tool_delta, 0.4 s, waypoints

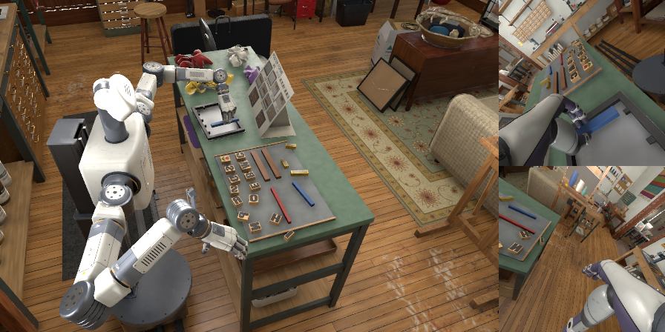R -48 979 633, 0 100 0, 100 0 7, 96, tips 15 -12 123, 21 106 124, 4 106 125, -13 107 122, -28 104 102. L -88 1184 1537, 1 100 0, -41 0 91, 12, tips 15 -32 124, 24 -59 126, 6 -59 125, -10 -42 56, -22 -41 51. Base. Camera 1249, 2 70 71, 100 -3 0

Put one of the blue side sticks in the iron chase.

R500500500 L500502514499500501488t502484494i498509497m500508497r500500501l501500500
